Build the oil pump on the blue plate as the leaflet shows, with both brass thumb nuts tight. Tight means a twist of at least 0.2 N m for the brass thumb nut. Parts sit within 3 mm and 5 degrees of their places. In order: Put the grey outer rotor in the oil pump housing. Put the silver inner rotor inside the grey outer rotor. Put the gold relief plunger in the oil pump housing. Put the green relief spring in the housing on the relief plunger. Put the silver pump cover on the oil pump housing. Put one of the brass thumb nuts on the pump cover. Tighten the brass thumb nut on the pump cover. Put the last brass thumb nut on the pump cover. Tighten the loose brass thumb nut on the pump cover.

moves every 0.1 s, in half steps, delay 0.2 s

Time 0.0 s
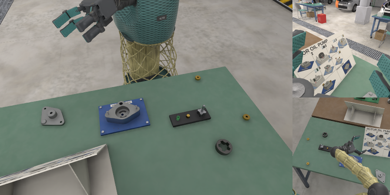C551 R449563358442519421425524561112e384504454

hold
R500500500 B500500494
B500500480
R498498502 B500500463
R497498504 B500500449
R496500503 B500500441
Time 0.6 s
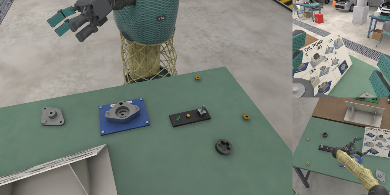C551 R442563360438519424428524565112e381504457

R498500502e494506499 B500500441
Re495506497 B500500448
B500500463
R506498498 B500500482
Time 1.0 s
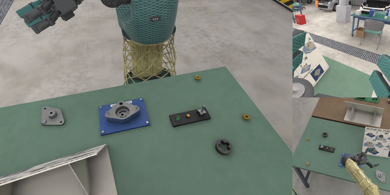C551 R410563374426519435439524576112e368505478

hold
R507500495
hold
hold
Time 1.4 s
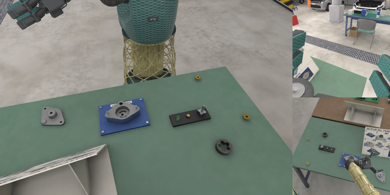C551 R403563378423519439443524579112e363505488

hold
R502500499
R506504498501500497500
R509512495502498493500e504498494
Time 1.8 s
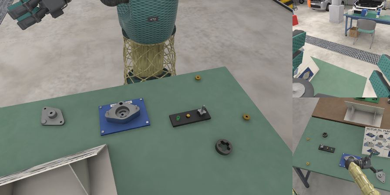C551 R403563378423519439443524579112e364504487

R514518491500498489500e506496493
R519524489501498485500e509498488
R525532487503498480500e510498486
R531540486504498477500e513496483
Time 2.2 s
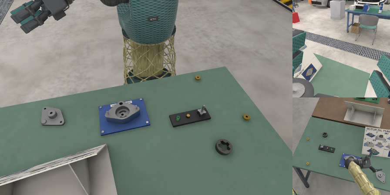C551 R405566377425524438444527578112e364504486

R538546486505498473500e514496480
R545552483505498466500e514496480
R553558483505500462500e516498475
R561564486506502457500e519498470
